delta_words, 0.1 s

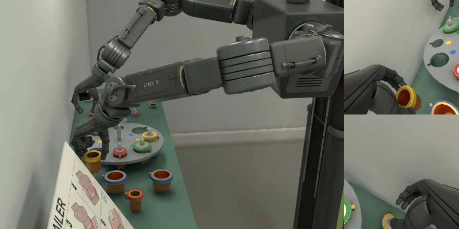R -260 542 1302, 0 100 -1, -100 0 8, 24, tips 12 21 104, 20 58 105, 5 58 105, -9 34 55, -18 32 50. L -187 522 975, 0 100 0, 94 0 -34, 37, tips 13 -14 104, 20 -64 105, 5 -64 105, -8 -35 48, -18 -34 43. Base. Camera 1419, 0 39 92, 100 -1 0

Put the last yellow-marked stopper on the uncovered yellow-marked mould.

R left 11 down 32 away 20 tipaway 1 cw 12t500500500i500500500m500500500r500500499l500500500 L left 15 up 2 away 59 cw 7 close 15t501486497i499506499m500507498r500499499l500500500 B500500500
